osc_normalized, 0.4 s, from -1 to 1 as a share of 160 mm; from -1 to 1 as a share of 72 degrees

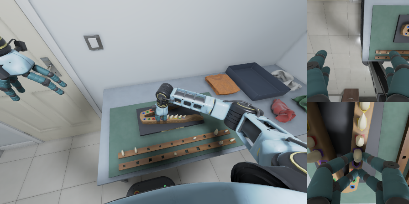R 467 -126 102, 0 6 -100, -100 2 0, 8, tips 18 -12 130, 19 12 131, -19 5 130, -19 -5 130. L 467 302 430, 0 0 -100, 0 -100 0, 112, tips 19 66 131, 19 -66 131, -19 -66 131, -19 66 131. Base. Head -12 52. Camera 125 -14 712, 60 -13 -79, -21 -98 0

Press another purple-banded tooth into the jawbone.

[0.000, 0.001, -0.006, 0.000, 0.000, 0.000, 1.00, 0.000, 0.000, 0.000, 0.000, 0.006, 0.003, 0.000, 0.000, 0.000, 0.000, 0.000, 0.000, -0.001, 0.001, 0.000, 0.000, 0.000, 0.000, -1.00, 0.000, 0.000, 0.000, 0.000, 0.000, 0.000, 0.000, 0.000, 0.000, 0.000, 0.000, 0.000, 0.000, 0.000, 0.000, 0.000, 0.000]
